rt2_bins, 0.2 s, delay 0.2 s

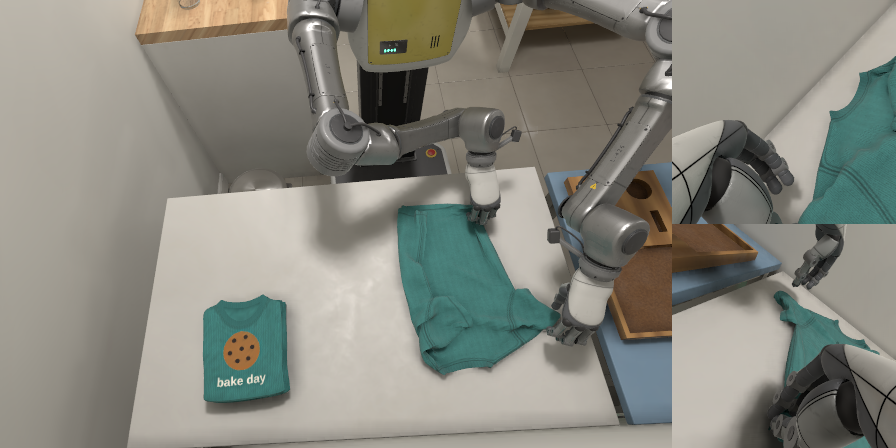R 513 129 23, -1 0 -100, 100 0 -1, 0, tips 19 53 130, 27 64 136, 6 62 134, -11 57 132. L 804 206 71, 0 0 -100, -95 32 0, 38, tips 14 -25 134, 25 -78 135, 7 -78 135, -11 -78 131. Base. Camera 964 -202 938, -45 -4 -89, 8 99 -8

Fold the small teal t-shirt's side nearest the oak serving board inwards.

0 128 128 128 128 128 128 255 128 128 128 128 128 128 128 128 128 128 128 128 125 132 133 129 128 101 160 128 128 128 128 128 128 128 128 128 128 128 128 128 128 128
